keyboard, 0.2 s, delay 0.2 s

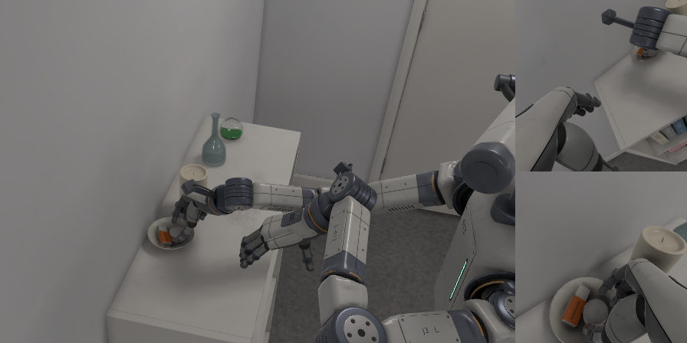R -106 949 1007, -44 89 -15, -33 0 94, 28, tips 15 17 124, 16 76 126, 7 43 74, -10 40 64, -22 39 59. L 106 793 770, 0 100 0, 98 0 -19, 96, tips 15 12 123, 21 -106 124, 4 -106 125, -13 -107 122, -28 -104 102. Camera 987, 5 61 79, 100 -8 0

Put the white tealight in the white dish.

R> r39
